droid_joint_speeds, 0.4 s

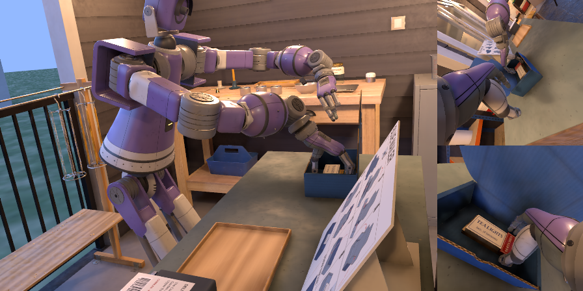R joints 93 27 -90 90 38 -66 70, 583 -44 39, 0 -1 -100, 100 7 0, 63, tips 15 8 124, 21 86 126, 4 85 125, -12 86 121. L joints 97 61 -80 90 120 -50 -79, 554 209 151, 38 -13 -92, -4 99 -15, 37, tips 15 -11 124, 15 -83 126, 7 -43 74, -10 -41 66. Torso joints 467. Base. Camera 763 -1093 468, -43 86 -28, 90 41 -11

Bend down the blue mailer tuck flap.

[0.11, 0.04, 0.10, 0.13, 0.13, -0.16, -0.06, 0.35, 0.000, 0.000, 0.000, 0.000, 0.000, 0.000, 0.000, 0.000, 0.000, 0.000, 0.000, 0.000, 0.00, 0.00, 0.00, 0.00, 0.00, 0.00, 0.00, 0.61, 0.000, 0.000, 0.000, 0.000, 0.000, 0.000, 0.000, 0.000, 0.000, 0.000, 0.000, 0.000, 0.000, 0.000, 0.000, 0.000]
